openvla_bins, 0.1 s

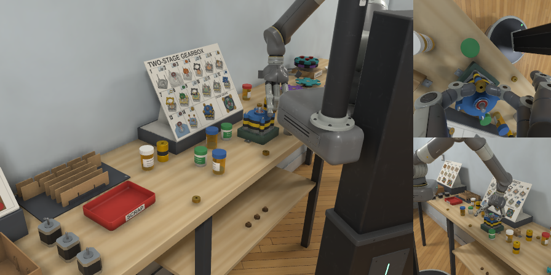R 261 -109 1457, -1 98 21, 0 21 -98, 18, tips 0 -24 158, 30 107 170, 0 17 161, -30 109 170. Base. Camera 647, 1 -90 -44

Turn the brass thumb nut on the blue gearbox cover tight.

128 128 128 128 163 145 5 128 128 128 128 126 129 128 128 128 128 128 128 128 128 128
